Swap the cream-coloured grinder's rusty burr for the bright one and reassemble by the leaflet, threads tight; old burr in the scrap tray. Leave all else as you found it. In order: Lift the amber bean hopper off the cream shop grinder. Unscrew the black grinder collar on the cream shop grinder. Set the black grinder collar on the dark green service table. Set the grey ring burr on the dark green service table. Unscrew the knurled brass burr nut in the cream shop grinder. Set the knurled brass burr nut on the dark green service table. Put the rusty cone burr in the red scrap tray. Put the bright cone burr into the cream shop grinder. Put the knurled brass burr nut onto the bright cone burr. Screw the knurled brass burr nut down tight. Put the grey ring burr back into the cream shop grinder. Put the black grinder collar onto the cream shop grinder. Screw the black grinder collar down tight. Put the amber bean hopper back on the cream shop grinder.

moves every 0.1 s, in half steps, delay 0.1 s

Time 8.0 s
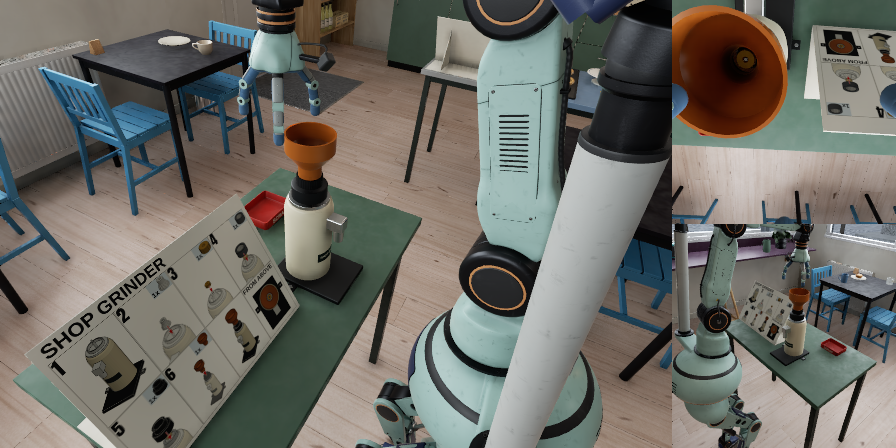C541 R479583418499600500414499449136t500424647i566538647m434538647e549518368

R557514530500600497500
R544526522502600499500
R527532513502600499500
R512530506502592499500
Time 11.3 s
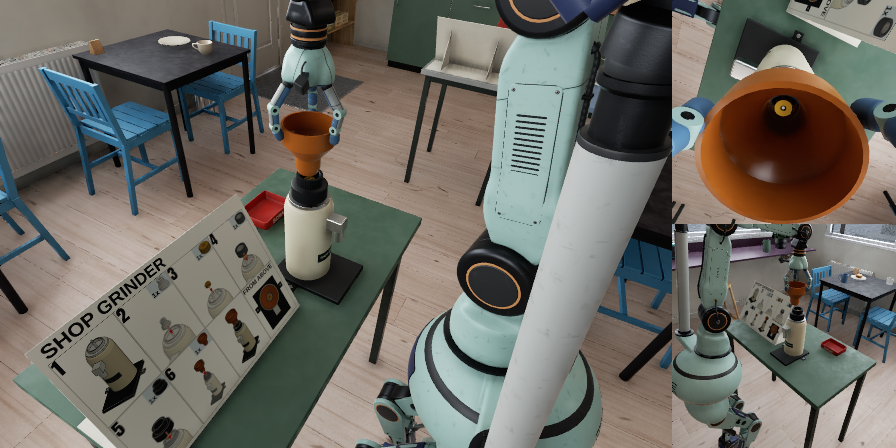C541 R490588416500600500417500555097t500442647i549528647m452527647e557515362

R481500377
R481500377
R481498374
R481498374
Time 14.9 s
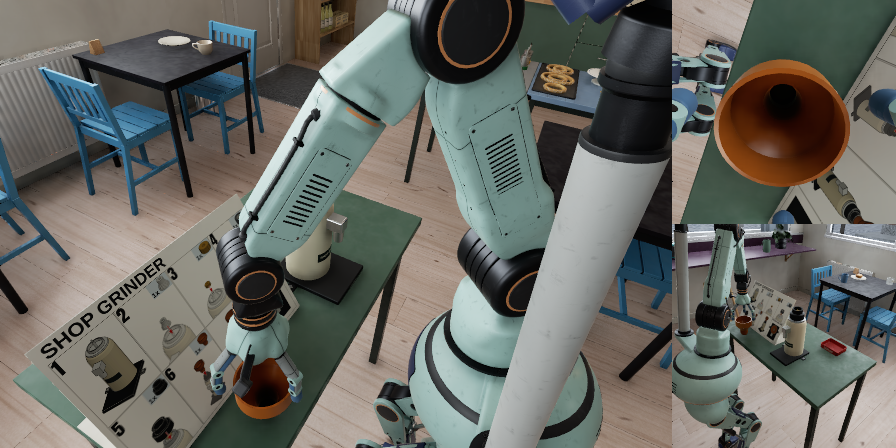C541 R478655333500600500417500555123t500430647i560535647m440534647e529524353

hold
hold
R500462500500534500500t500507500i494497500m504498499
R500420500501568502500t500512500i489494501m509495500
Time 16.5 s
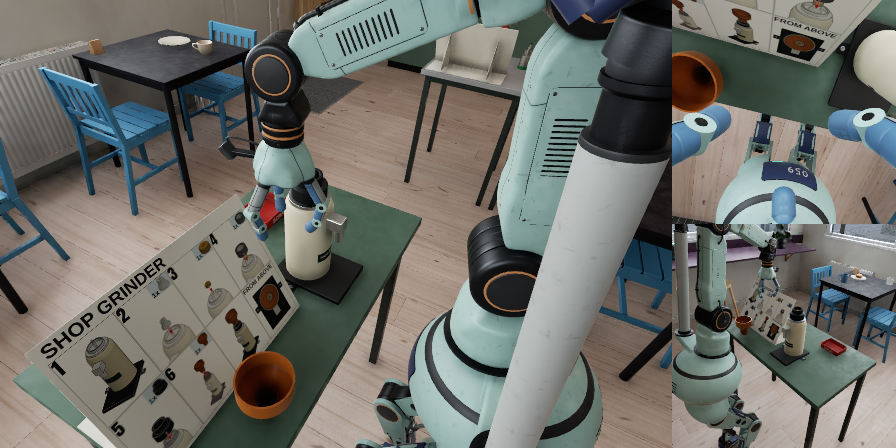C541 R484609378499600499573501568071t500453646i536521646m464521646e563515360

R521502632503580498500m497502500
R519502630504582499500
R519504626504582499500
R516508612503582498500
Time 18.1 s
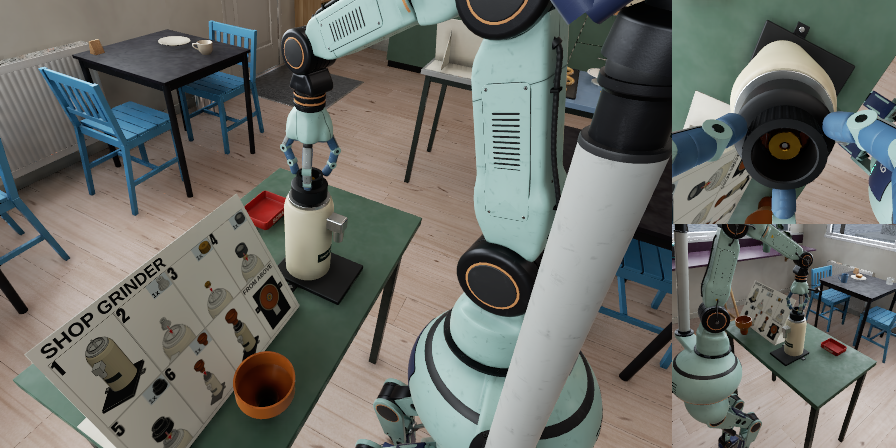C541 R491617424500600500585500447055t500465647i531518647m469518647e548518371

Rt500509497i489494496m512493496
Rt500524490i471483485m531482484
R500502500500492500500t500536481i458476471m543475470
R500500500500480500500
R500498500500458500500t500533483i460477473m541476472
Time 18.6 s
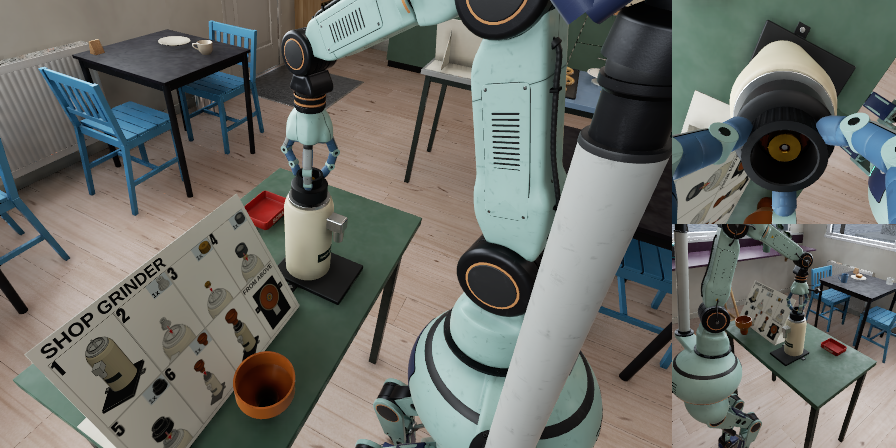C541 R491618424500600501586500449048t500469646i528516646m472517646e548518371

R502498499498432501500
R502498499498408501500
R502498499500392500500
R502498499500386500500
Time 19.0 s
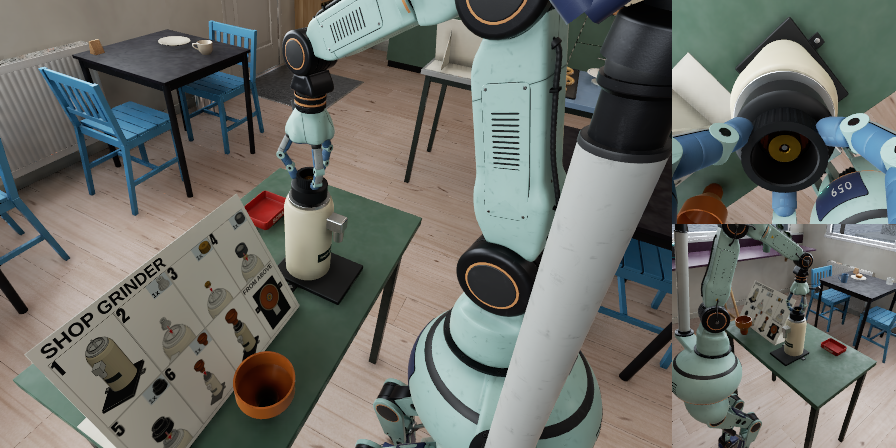C541 R491618424500600500600500495048t500469646i527516646m471517646e548518371

R502498499499384498500
R501498502499382498500
R501498502498384501500
R501498502498382501500
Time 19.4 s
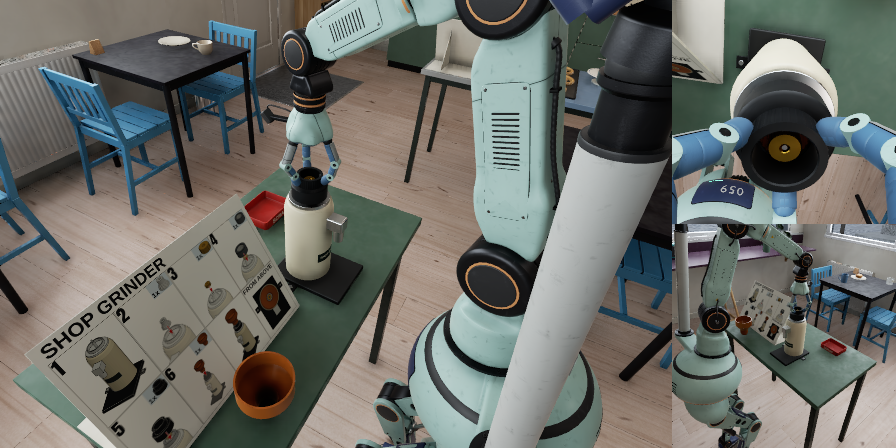C541 R491618424500600500568500573048t500469646i527516646m471517646e548518371

R501498502500382500500
R501498502500384500500
R501498502499384498500t500534483m542476471
R500498503499384498500
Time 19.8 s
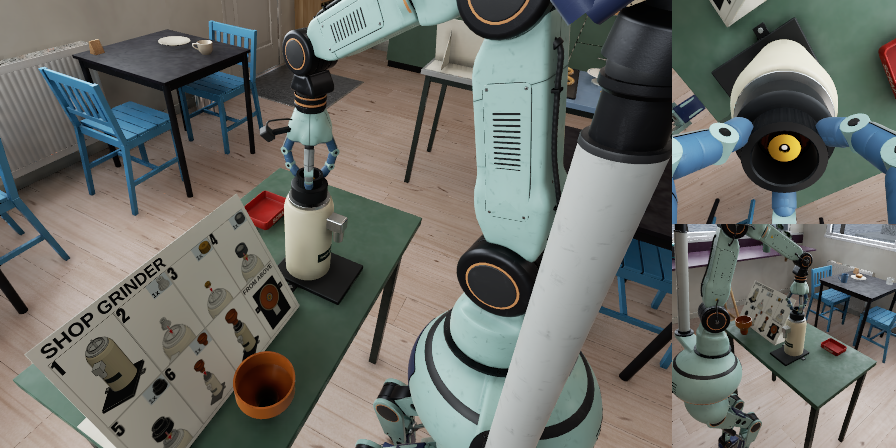C541 R491618424499600500487500599048t500469646i527516646m471517646e549518370

R500500503499382498500
R500498503498384501500
R500498503498384501500
R500500503500384500500
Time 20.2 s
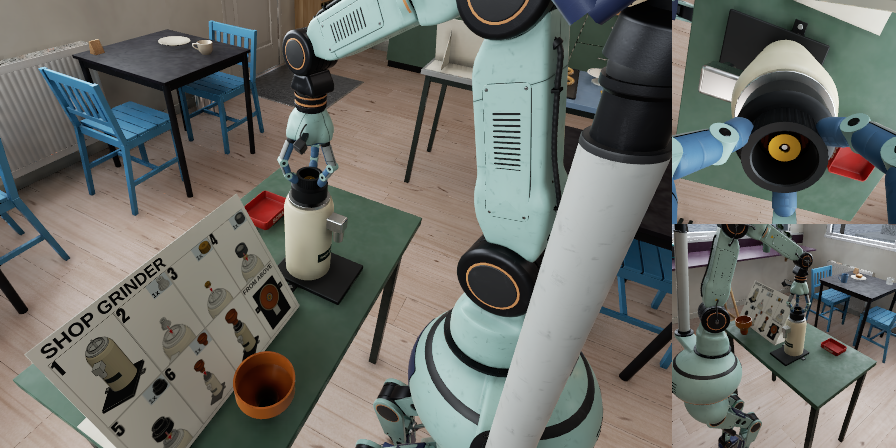C541 R491618424499600500415500553048t500469646i527516646m471517646e549518371

R498500501499382498500
R498498501499384498500
R498498501500382500500
R498500501500382500500
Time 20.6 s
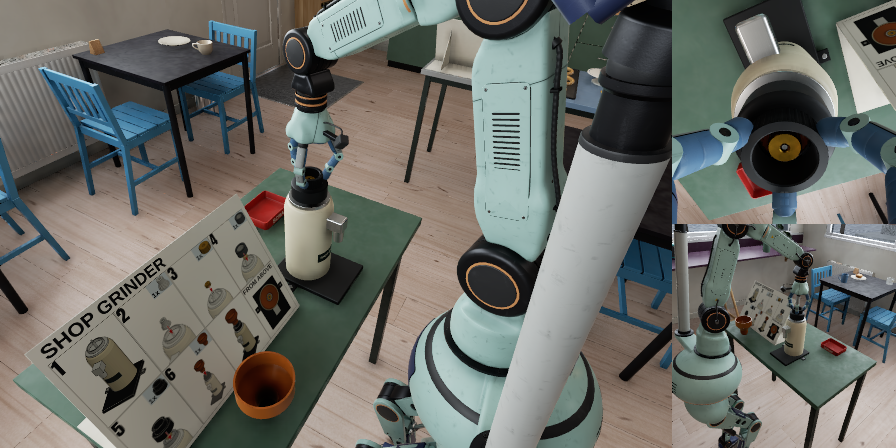C541 R491618424500600499405500469048t500469646i527516646m472517646e548518371

R498500501500382500500
R497498500499384498500
R497500500499384498500
R497500500500384500500
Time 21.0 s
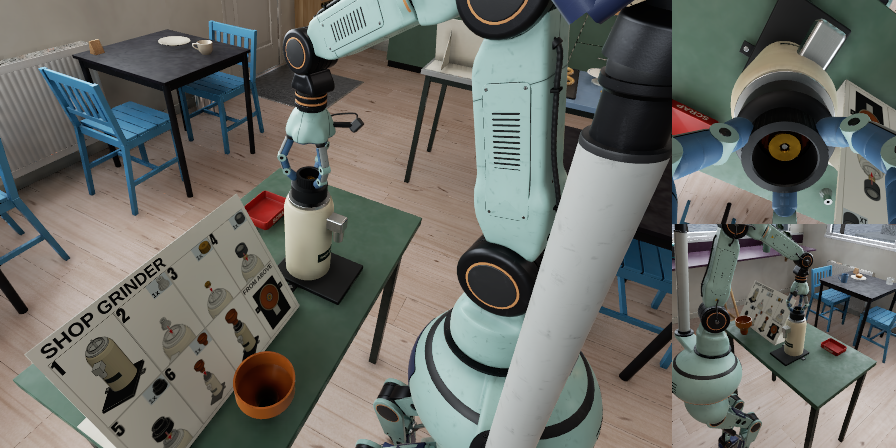C541 R491617424500600500464500407048t500469646i527516646m472517646e548518371

R499498498500388500500
R499500498500406500500
R499500498500430500500
R499500498500460500500
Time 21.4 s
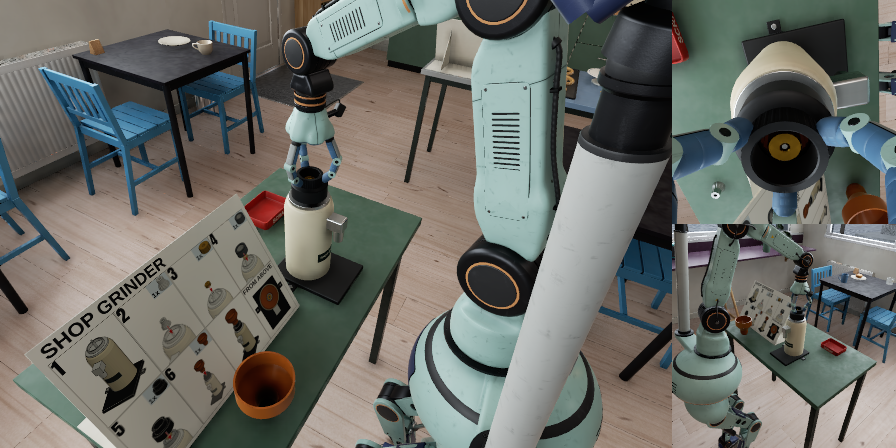C541 R491617424500600500542500409048t500469646i528516646m472517646e548518371

hold
hold
hold
R500500500500504500500t500518493i477487490m523486490
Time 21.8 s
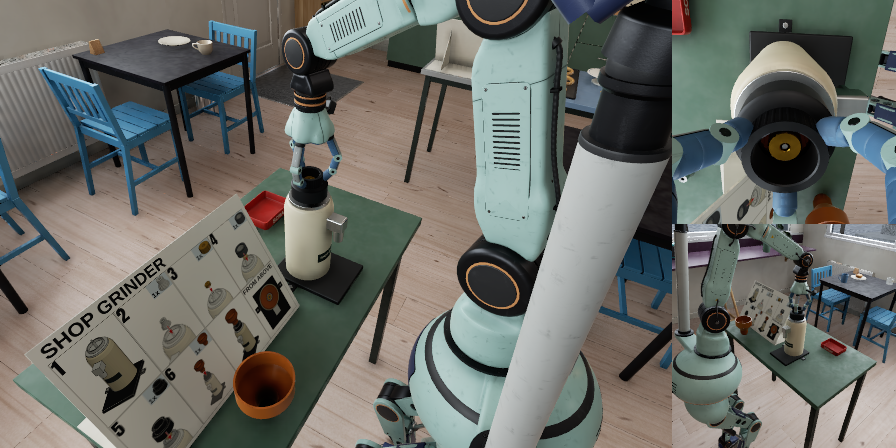C541 R491617424500600500558500418048t500469646i528516646m472517646e548518371

R500500500500510500500t500501500i499500500m501500500
R499500498500530500500t500498500i502501500m498501500
R500500500500552500500t500496500i503502500m497501500
R502500499500580500500t500494500i504503500m494502500
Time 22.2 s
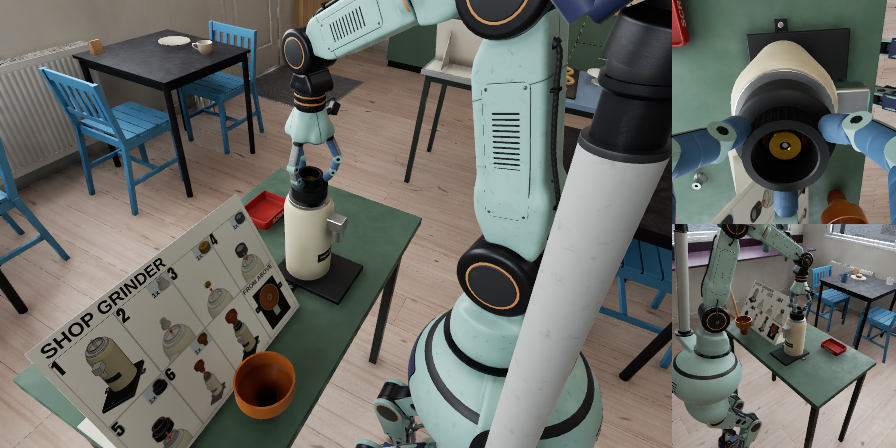C541 R491617424500600500544500410053t500466647i531517647m470519647e548518371

R500500500500602500500t500493500i504504500
R500500500502610499500t500496500i503502500m497501500
R500500500502612499500
R500500500500612500500
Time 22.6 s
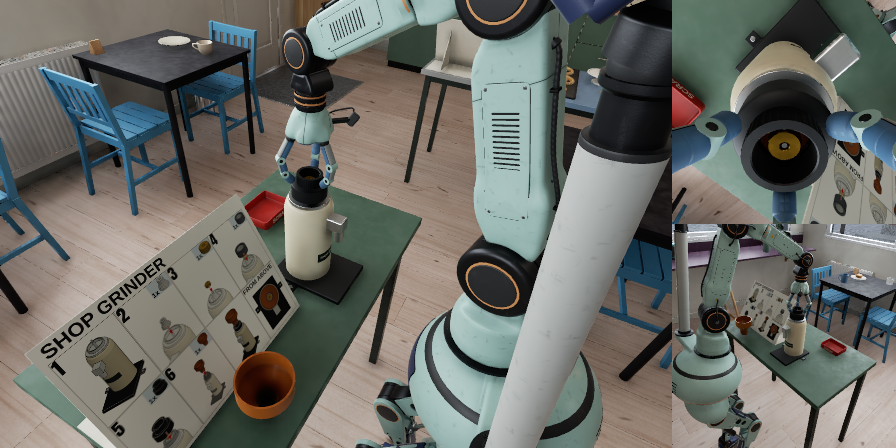C541 R491617424501600500470500405064t500460646i534520646m466520647e548518371

R500500500500610500500
R500500500502610499500
R500500500503612500500
R500500500501612502500
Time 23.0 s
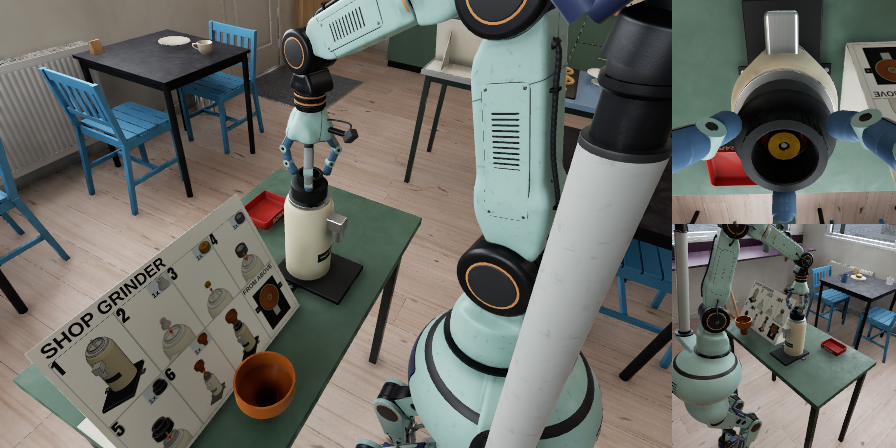C541 R491617424501600500409500459064t500460646i535520646m466520647e548518371

R500500500500612500500
R500500500500612500500
R500500500500610500500
R500500500500612500500
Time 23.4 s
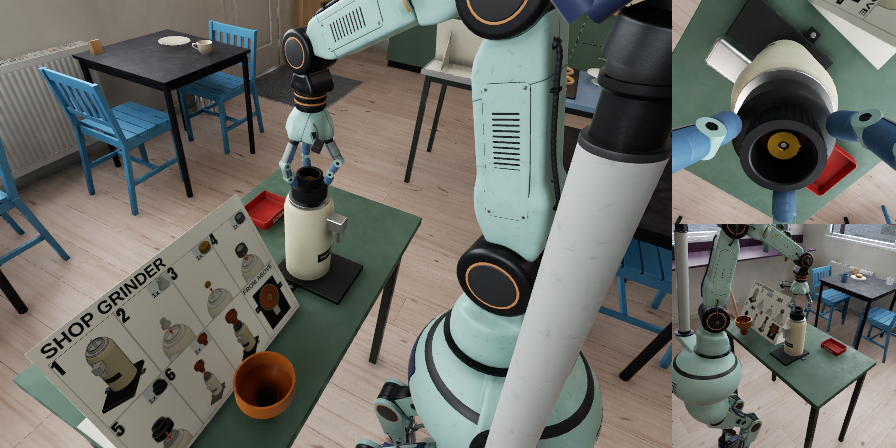C541 R491617424500600500409500541064t500460646i535520646m466520647e548518371

R500500500500612500500
R500500500503612500500
R500500500503612500500
R500500500500612500500
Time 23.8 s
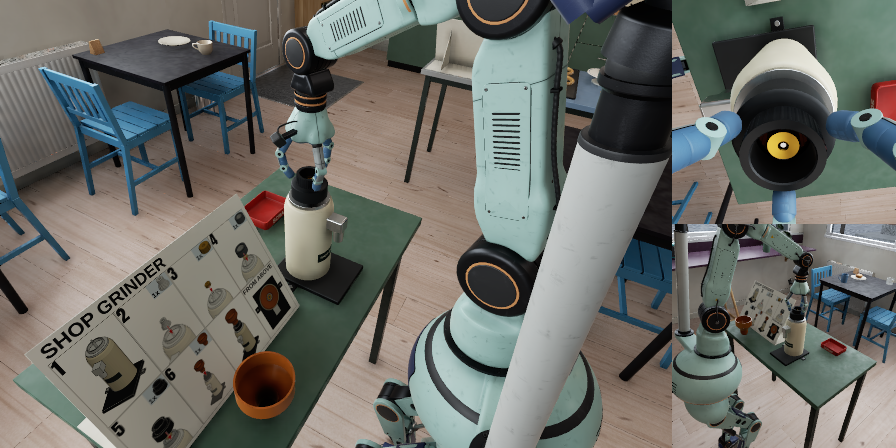C541 R491617424500600500470500596064t500460646i535520646m466520647e549518370

R500500500500612500500
R500500500500612500500
R500500500501602502500
R500500500502564499500
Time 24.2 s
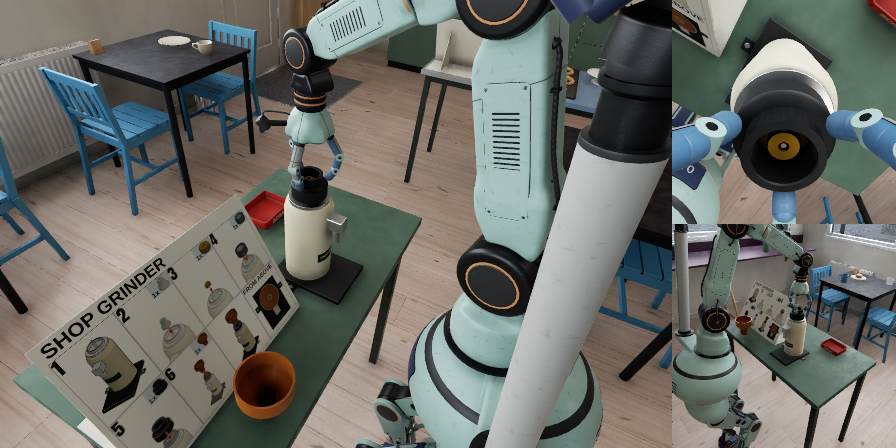C541 R491617424500600500551500586064t500460646i535520646m466520647e548518371

R500500500500524500500
hold
hold
R502500499502514499500t500506500i495497500m505497500
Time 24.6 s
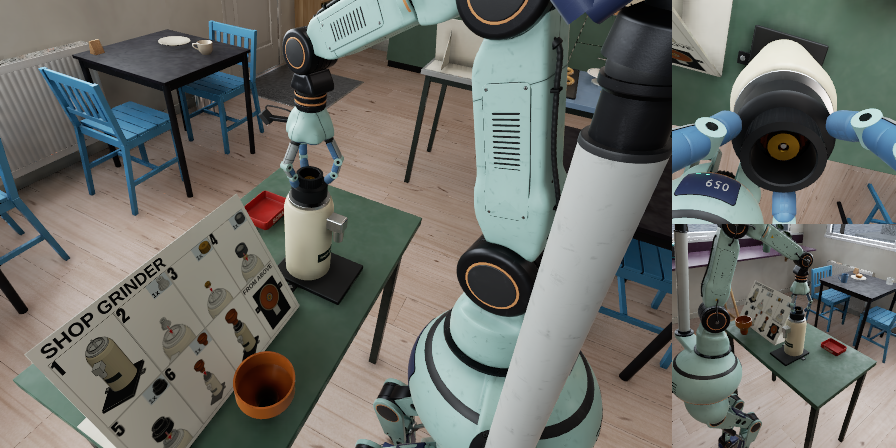C541 R491617424499600500567500574064t500460646i535520646m466520647e549518371

R502500499502528499500t500504499i495497499m505497499
R500500500500522500500t500517495i478487492m522487492
R500500500500510500500t500504500i496498500m504498500
R500498500500500500500t500504500i493496499m506496499
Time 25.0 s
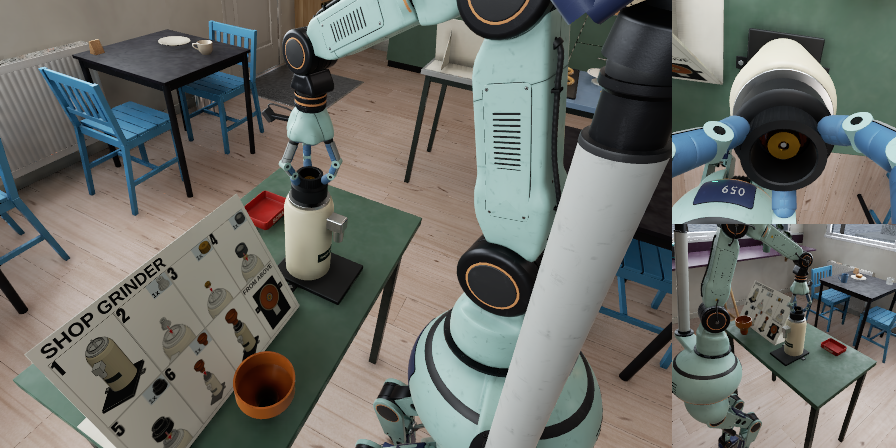C541 R491617424500600500577500564050t500466645i529516645m472517645e549518370

R500498500500490500500t500520493i474486488m525485488
R500500500500466500500t500535482i458476471m541476471
R500500500500440500500t500539478i455473464m546474464
R500500500499416498500t500538479i456473465m545475465
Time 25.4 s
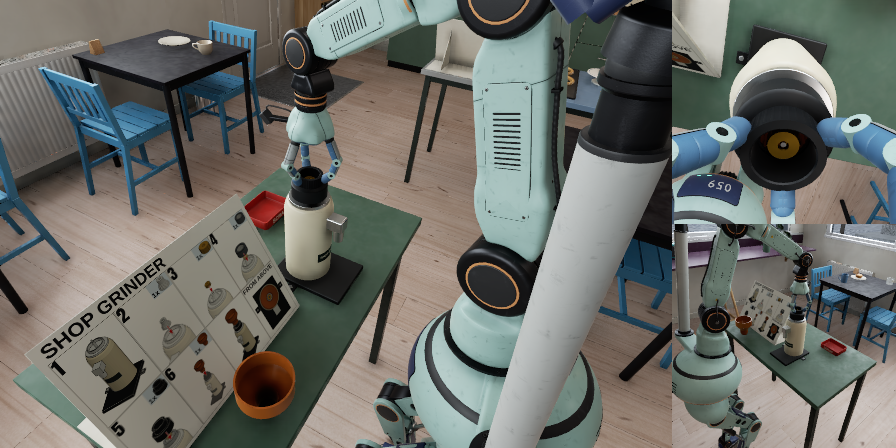C541 R491617424500600501565500576048t500468645i527517645m472515645e549518370

R500498500499400498500
R500498500498392501500
R500498500498390501500
R500498500499392498500
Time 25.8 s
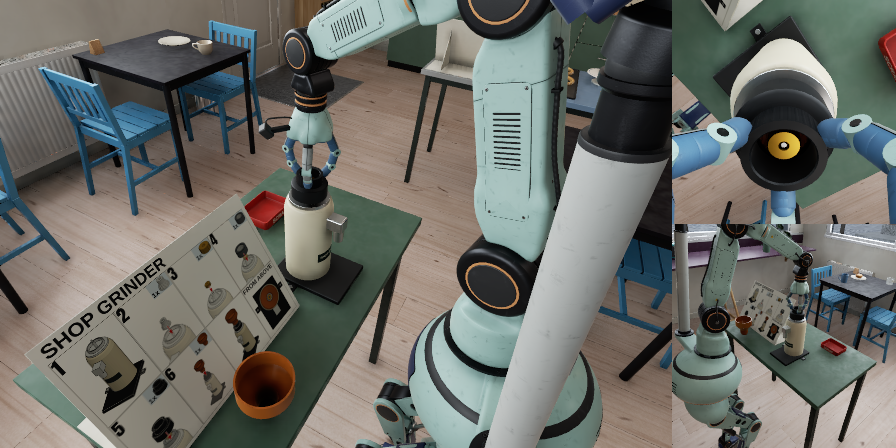C541 R491617424499600500495500600048t500468645i527517645m472515645e549518370

R500498500499392498500
R500498500498390501500
R500498500498390501500
R500498500499392498500i457472466m545476466
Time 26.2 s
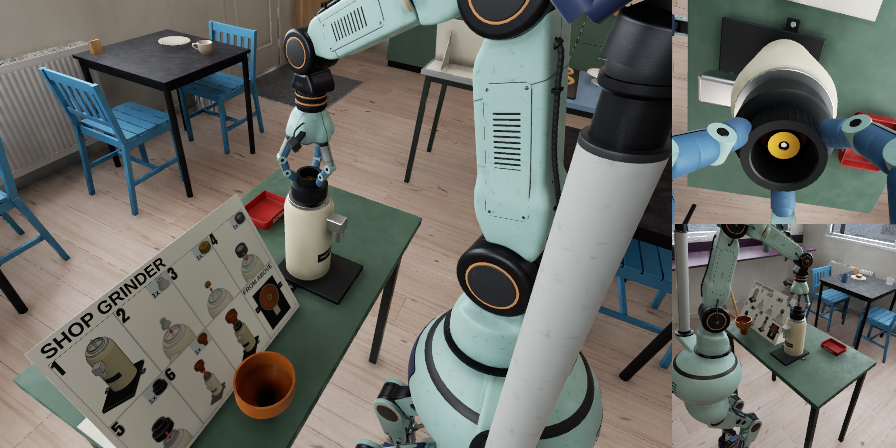C541 R491617424499600500423499564048t500468645i527517645m472515645e549518370

R500498500499392498500
R500498500500392500500
R500498500500392500500
R500498500499392498500
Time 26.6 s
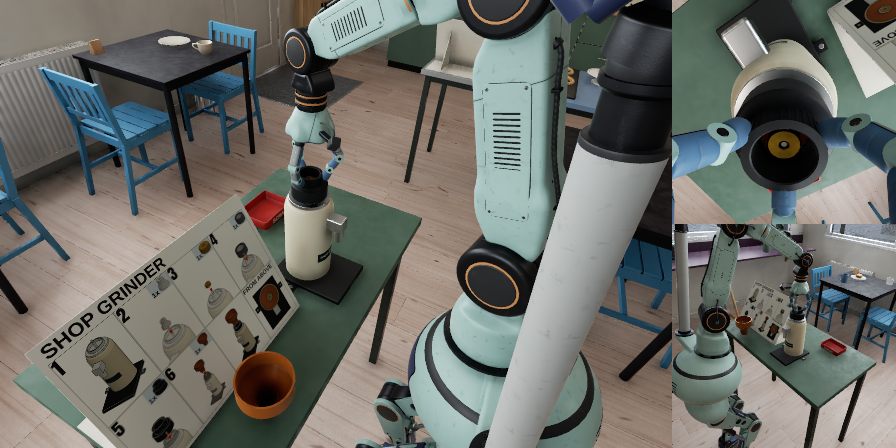C541 R491617424499600500401499488048t500468645i528517645m473516645e549518370

R500498500499390498500
R500498500500392500500
R500498500500392500500
R500498500499392498500
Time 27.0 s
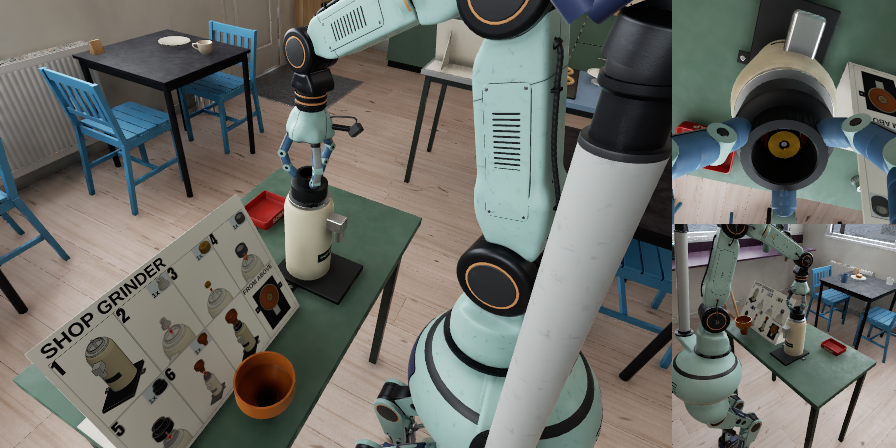C541 R491617424499600500441499419048t500468645i528517645m473516645e549518370

R500498500499390498500i457471466m545476466
R500498500500390500500
R500498500500394500500
R501498502500410500500
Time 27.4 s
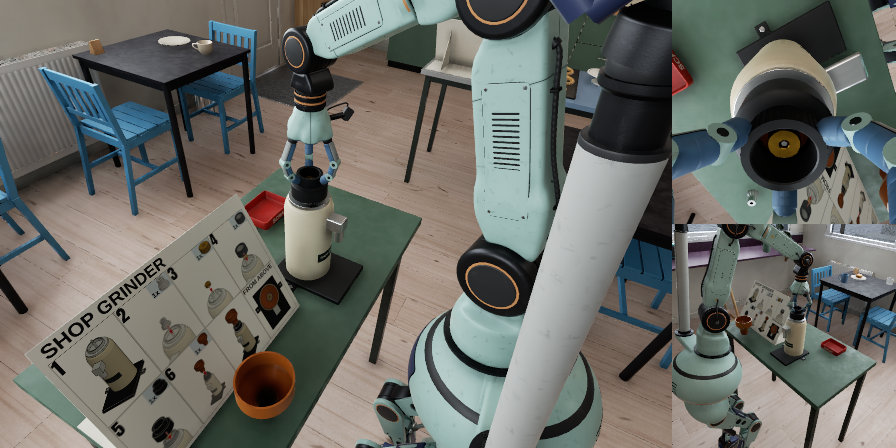C541 R491617424500600500519500402048t500468645i528516645m473516645e548518371

R501500502500430500500
R501500502500462500500
R501498502500488500500
hold
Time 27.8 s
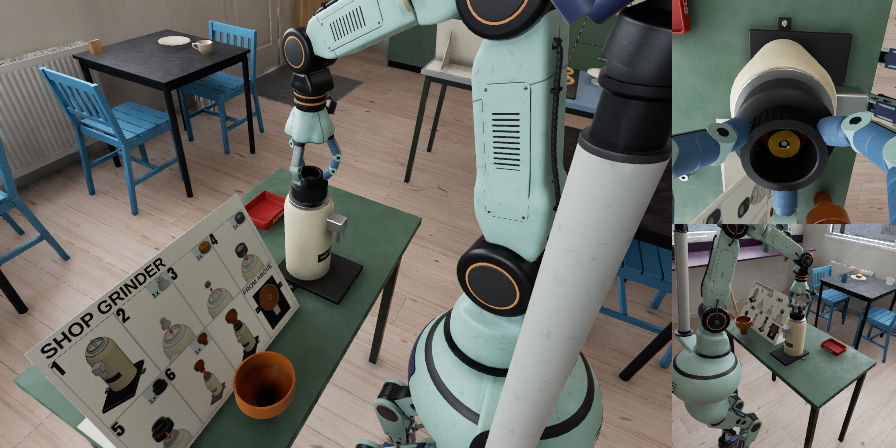C541 R491617424500600500558500418048t500468645i528516645m473516645e548518371

hold
R501500502502502499500t500520492i474483487m526486487
R501500502502510499500t500501500i499500500m501500500
R501500502500530500500t500498500i501501500m499501500
R501500502500554500500t500496500i503502500m497501500
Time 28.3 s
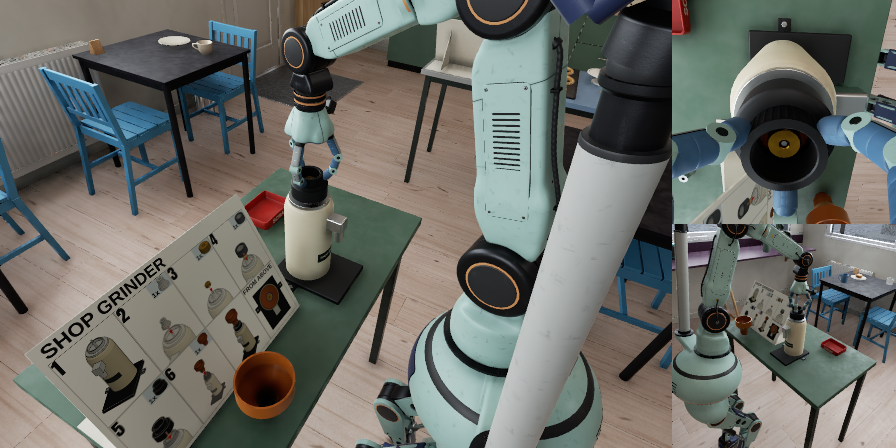C541 R491617424500600500556500417050t500467645i529517646m473517646e548518370

R501500502500582500500m497501500
R500500500500602500500t500498500
R500500500502610499500i501501500
R500500500502612499500t500499500i502501500m498501500
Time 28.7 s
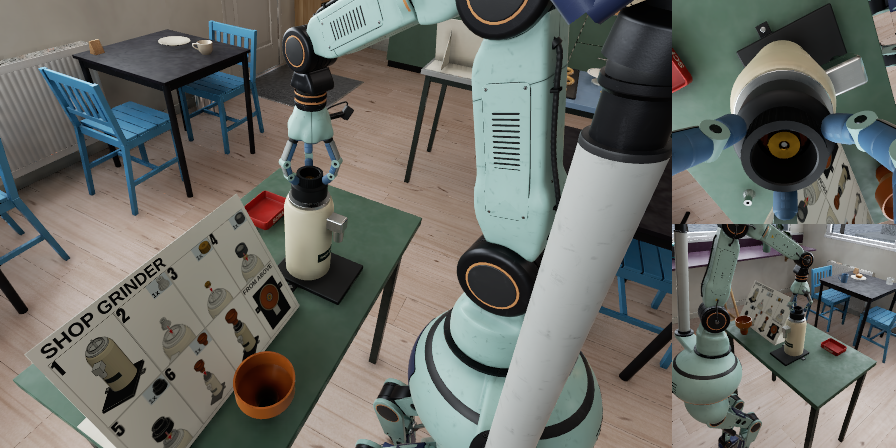C541 R491617424500600499501499400057t500463645i532518646m469519646e548518371

R500500500501612502500t500498501m497501501
R500500500501612502500t500498501
R500500500500612500500t500498501
R500500500500612500500m499500500
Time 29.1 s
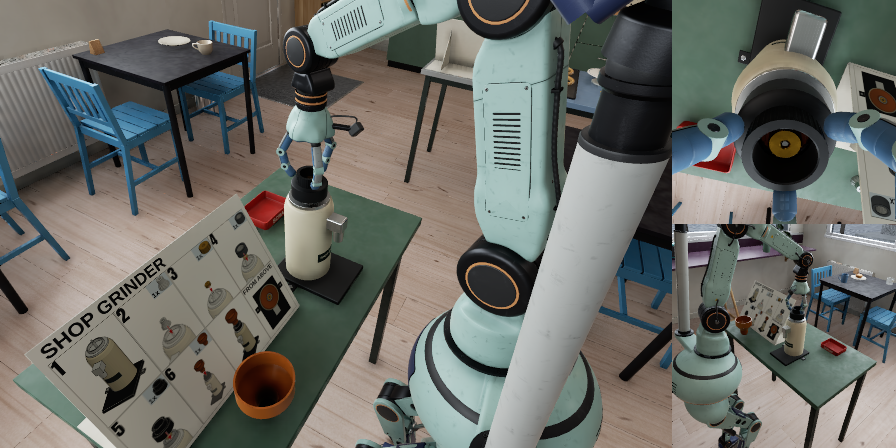C541 R491617424499600500426500433061t500461646i533519646m467520646e549518370

R500500500500610500500i501501501
R500500500500612500500
R500500500500612500500
R500500500500610500500
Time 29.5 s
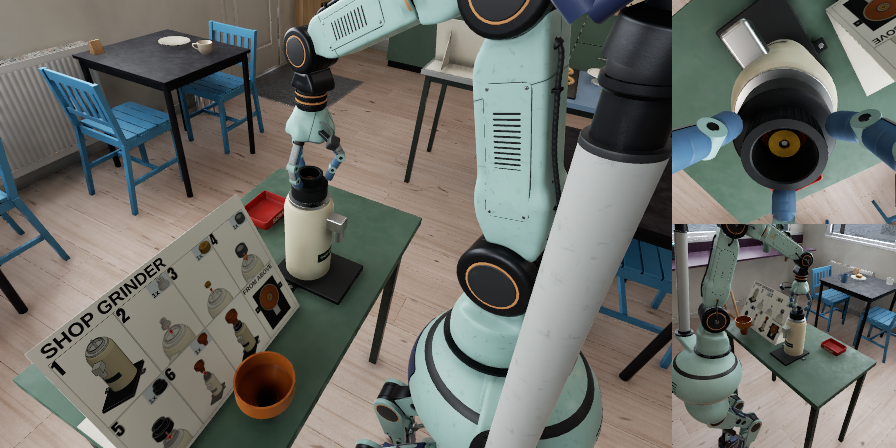C541 R491617424499600500401499511063t500460647i535520647m466520647e549518370

R500500500500612500500
R500500500502612499500
R500500500502612499500
R500500500500612500500
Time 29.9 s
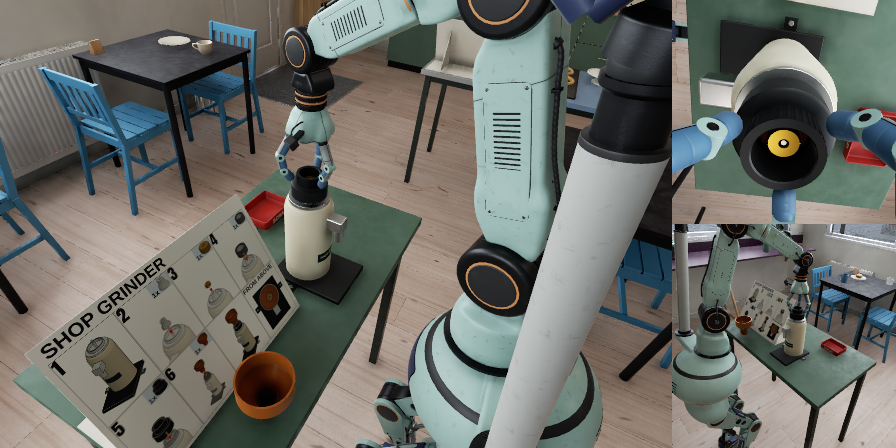C541 R491617424500600500443500582064t500460647i535520647m466520647e549518370

R500500500501610502500
R500500500501612502500
R500500497500612500500
R500500500500606500500
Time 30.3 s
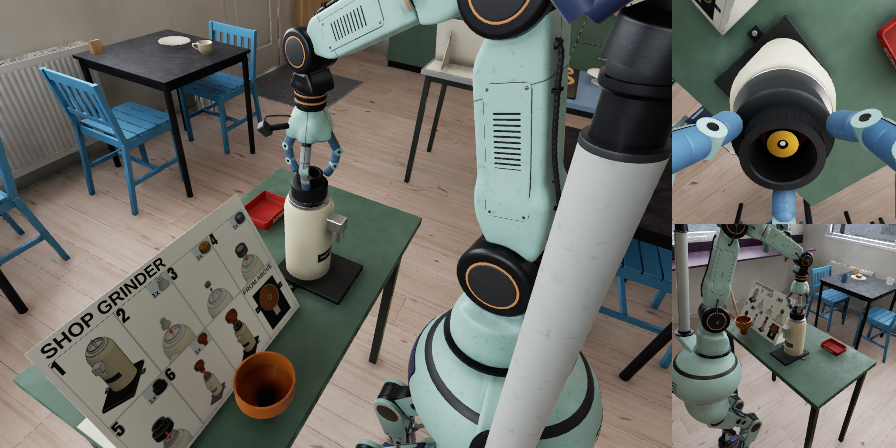C541 R491617424500600500523500597064t500460647i535520647m466520647e549518370

R500500500502564499500
R500500500500522500500
hold
hold
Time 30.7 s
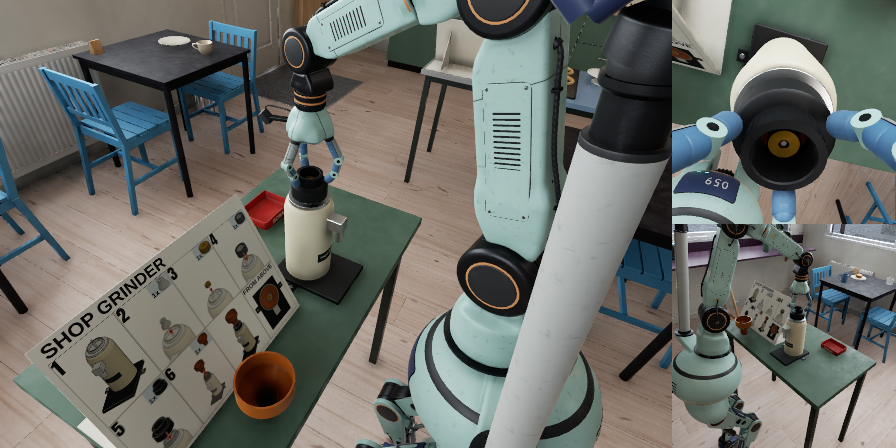C541 R491617424500600500567500574064t500460647i535520647m466520647e549518370

R500500500502514499500t500506500i494497500m505497500
R500500500502528499500t500504499i494497499m505497499
R500500500500522500500t500518495i478487492m522487492
R500500500500510500500t500504500i496497500m504498500
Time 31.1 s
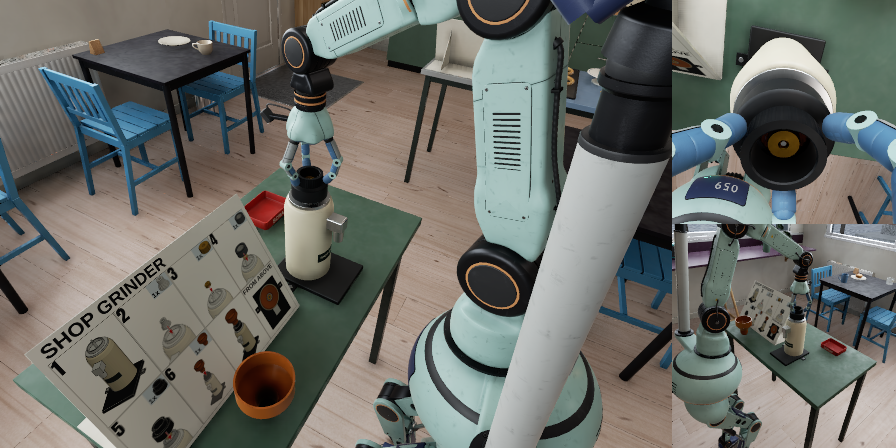C541 R491617424500600500575499566056t500464646i531518647m469518646e549518370

R500500500500500500500t500506499i491495498m509495498
R500500500500490500500t500522492i471484486m528483487
R500500500500466500500t500536481i456475468m543475469
R500500500500440500500t500539478i455473463m546474464
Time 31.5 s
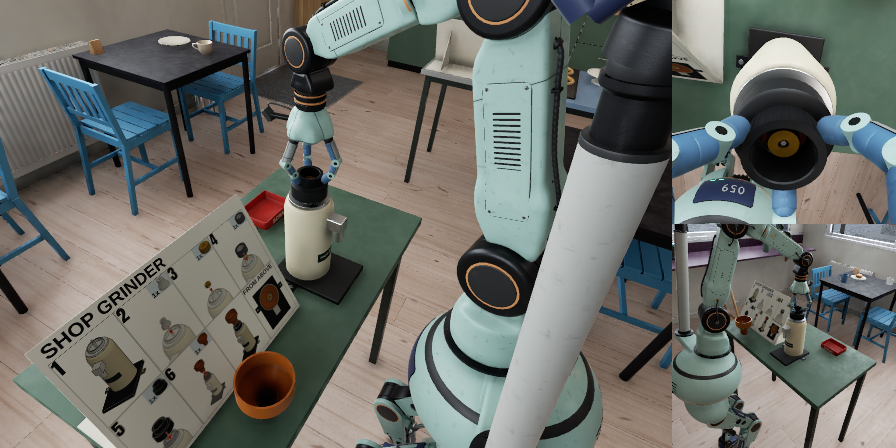C541 R491617424500600500575500566050t500467646i528517646m471516646e549518370

R500500500498416501500i456474464
R502498499498400501500i456474465
R502498499500394500500
R500498500500392500500
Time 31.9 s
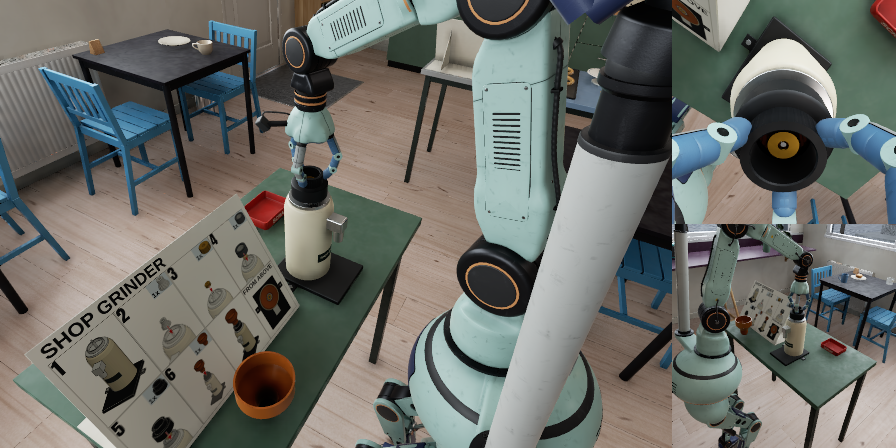C541 R491617424500600500526500597048t500468645i527516646m472517646e549518370

R501498502497392500500
R501498502497392500500
R501498502500392500500
R501498502500392500500
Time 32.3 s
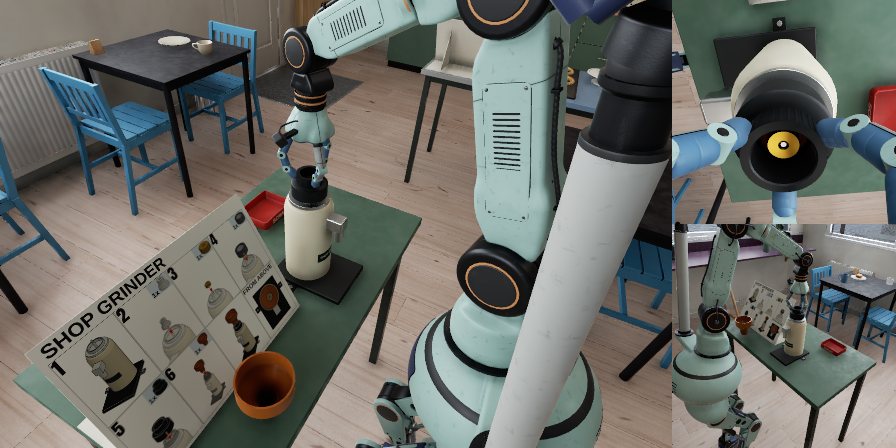C541 R491617424500600500447500585048t500468645i527516646m472517646e549518370

R501498502499390498500
R501498502497392500500
R501498502497390500500
R501498502499390498500
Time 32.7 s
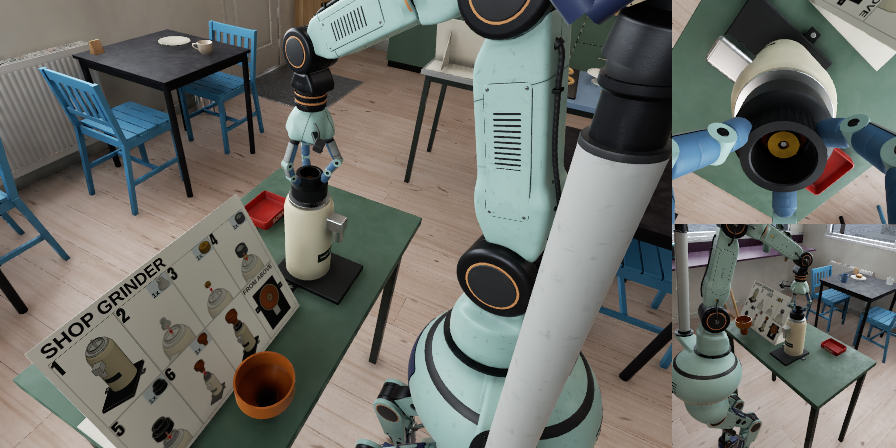C541 R491617424499600500402499519048t500468645i527516646m472517646e549518370

R500498500500392500500
R500498500500392500500
R500498503499392498500
R498498501499392498500
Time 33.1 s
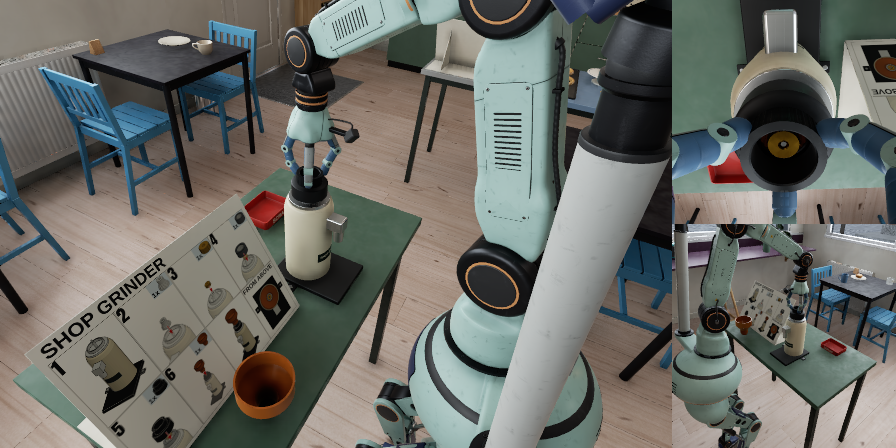C541 R491617424499600500419499441048t500468645i527517646m472517646e549518370

R498498501500392500500
R500498500500390500500
R500498500500392497500m544473464
R498498501500394497500
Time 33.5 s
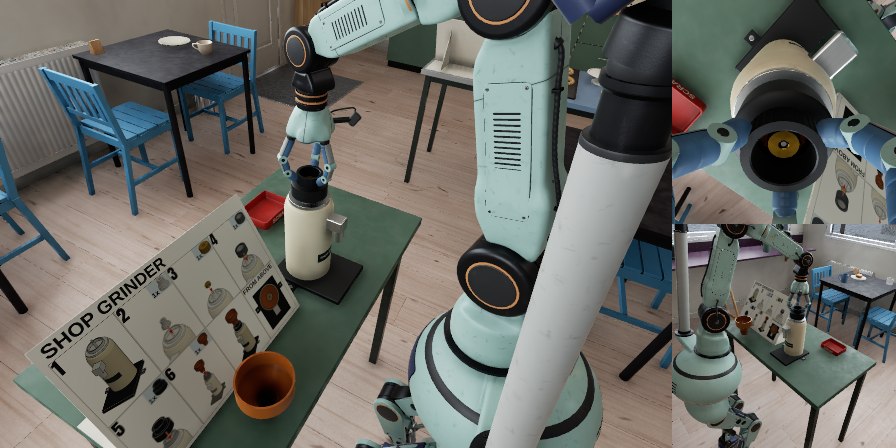C541 R491617424499600499488499401048t500468645i527517646m472517646e549518370

R500498500500408500500
R500498500500430500500
R500498500500462500500
R500498500500488500500
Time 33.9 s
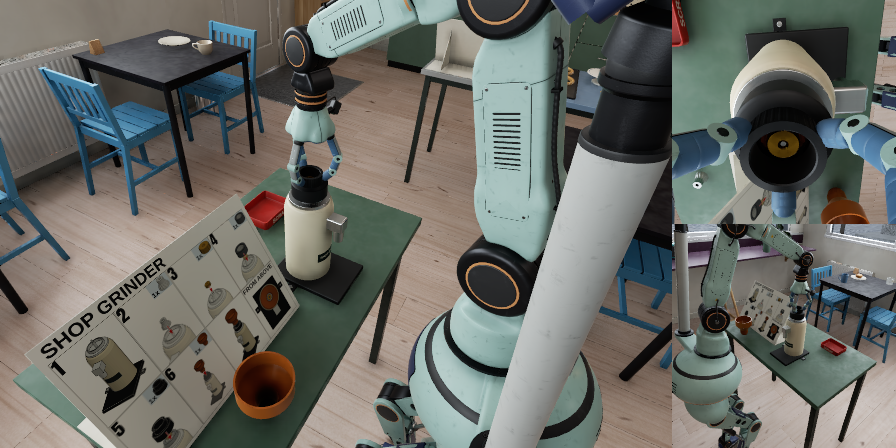C541 R491617424500600500553500415048t500468645i526517646m472516645e549518370

hold
hold
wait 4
R500498500500502500500t500521492i474484487m527484487
R500498500500508500500t500501500i499500500m501500500
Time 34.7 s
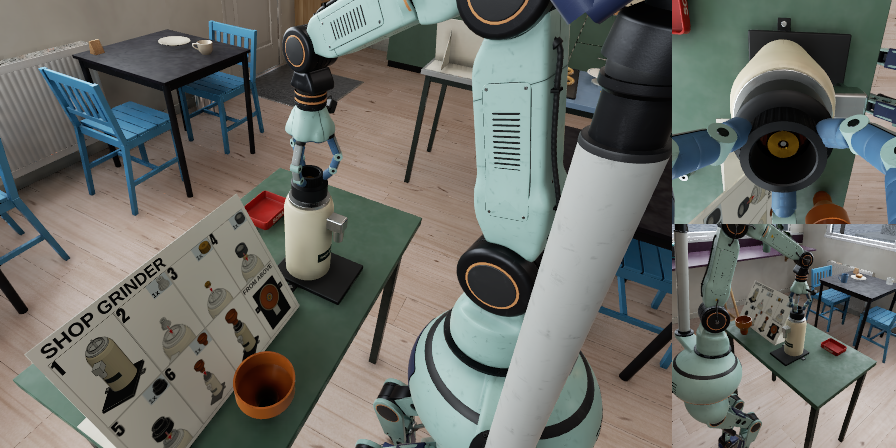C541 R491617424500600499557500418048t500468645i527517646m472516646e549518370

R500498500502528499500t500498500i501501500m498501500
R500498500502552499500t500496500i503502500m497501500
R500498500500580500500t500495500i505503500m496501500
R500500500500602500500t500494500i506503500m496502500
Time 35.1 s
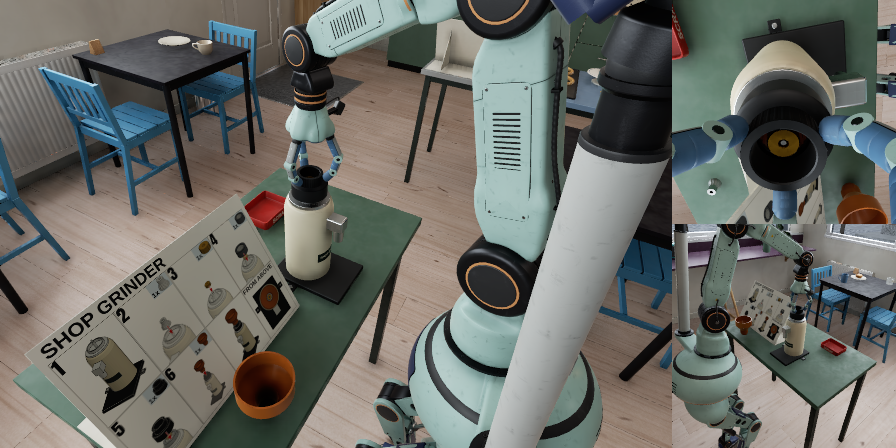C541 R491616424500600500531500405055t500464646i530518646m469518646e549518370

R500502500502612499500t500497501i504502500
R500500500502612499500
R500500500500612500500
R500500500501612502500
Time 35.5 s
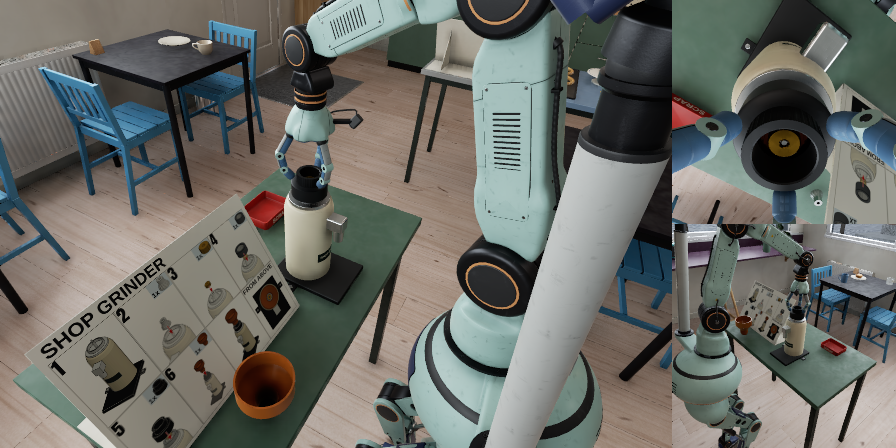C541 R491616424500600500450500413064t500460646i534520646m466520646e549518370

R500500500502610499500
R500500500500612500500i500499500
R500500500500612500500
R500500500500612500500m500500501
